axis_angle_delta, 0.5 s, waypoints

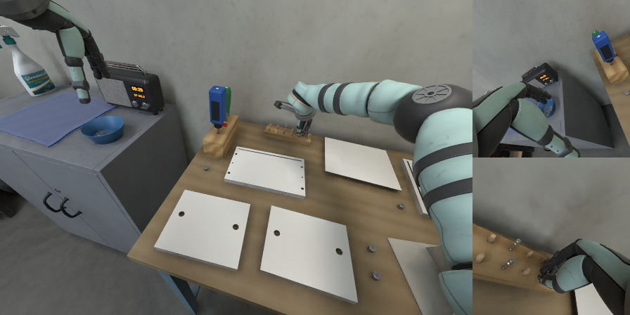R 679 -416 42, 0 0 -100, 50 -86 0, 0, tips 13 33 104, 20 44 105, 5 48 105. L 523 123 317, 0 0 -100, -100 0 0, 81, tips 13 10 103, 18 -89 104, 3 -90 105. Base. Head -14 32. Camera 179 -22 441, 71 -20 -68, -24 -97 5

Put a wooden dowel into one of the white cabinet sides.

right position: -1.4 3.4 3.3; rotation: 0.00 0.00 1.00 11.6; gripper: 0.0; thumb: 0.0 0.2 -0.1; index: -0.1 -0.1 -0.1; middle: 0.0 -0.2 -0.1
left position: 0.0 0.0 0.0; rotation: -0.21 -0.98 0.01 0.1
base: 0.0 0.0 0.0
